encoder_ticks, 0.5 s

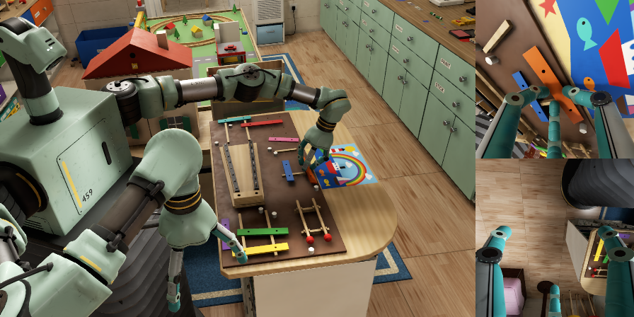R joints 103 36 -77 111 -121 132 121, 428 -148 298, 0 0 -100, 0 100 0, 142, tips 0 -82 147, 71 41 147, -71 41 147. L joints 85 49 -116 38 -99 109 -22, 476 529 32, -32 -16 -93, 83 43 -36, 22, tips 0 22 146, 16 -9 147, -14 -8 147. Torso joints 339. Base. Camera 701 -541 863, -33 74 -59, 93 35 -7
3222,2453,1171,3314,674,3555,3420,142,0,-82,147,71,41,147,-71,41,147,3015,2609,733,2486,926,3290,1793,22,0,22,146,16,-9,147,-14,-8,147,339,0,0,2048

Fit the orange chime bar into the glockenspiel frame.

3222,2453,1171,3314,674,3555,3420,142,0,-82,147,71,41,147,-71,41,147,3001,2573,712,2403,931,3349,1717,10,0,23,146,7,-4,146,-6,-3,146,339,0,0,2048
